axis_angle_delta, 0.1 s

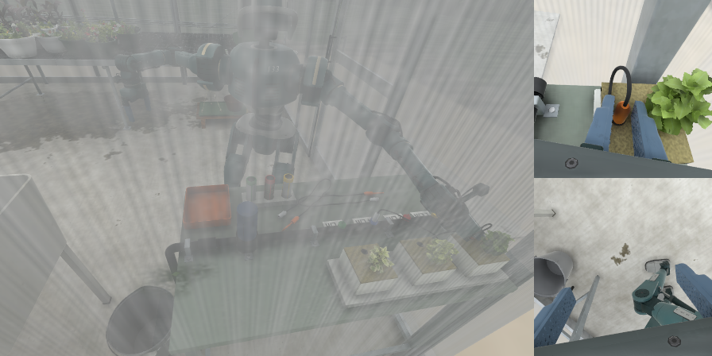R 170 -519 130, 0 0 -100, -100 0 0, 110. L 469 749 113, -19 80 -57, 98 22 -2, 20. Base. Camera 1053 250 644, -76 -15 -63, -24 97 6

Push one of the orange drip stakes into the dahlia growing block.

right position: 0.0 0.0 -0.1
left position: 0.0 -0.1 -0.2; rotation: -0.09 0.95 -0.31 0.2; gripper: 3.6
base: 0.0 0.0 0.0
